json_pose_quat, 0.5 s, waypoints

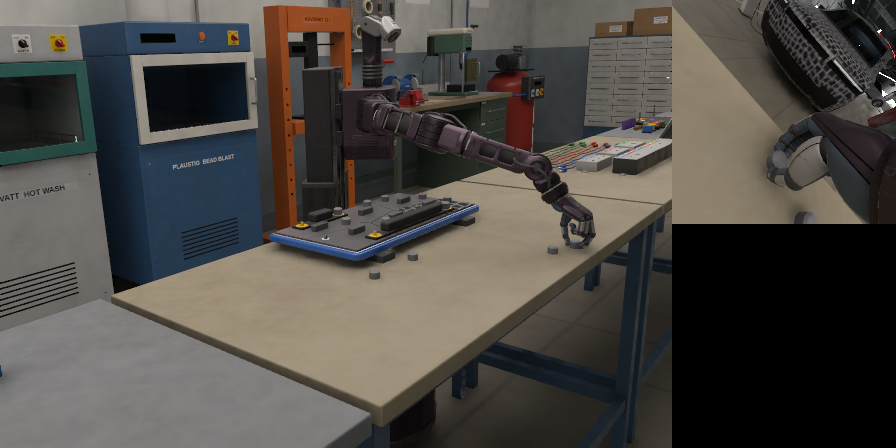R 598 -504 15, 0 0 -100, 94 -35 0, 19, tips 13 21 105, 20 54 105, 5 53 106, -8 34 55, -18 33 50. Base. Camera 310 -2027 468, -18 95 -26, 98 18 -3
{"arm": {"position": [0.598, -0.504, 0.015], "rotation": [0.001, 0.821, 0.572, -0.002], "gripper": 0.019, "thumb": [0.013, 0.021, 0.105], "index": [0.020, 0.054, 0.105], "middle": [0.005, 0.053, 0.106], "ring": [-0.008, 0.034, 0.055], "little": [-0.018, 0.033, 0.050]}, "base": [0.000, 0.000, 0.000]}

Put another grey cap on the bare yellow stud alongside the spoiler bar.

{"arm": {"gripper": 0.004, "thumb": [0.013, 0.025, 0.103], "index": [0.019, 0.051, 0.105], "middle": [0.005, 0.052, 0.105], "ring": [-0.008, 0.034, 0.053], "little": [-0.018, 0.033, 0.048]}}
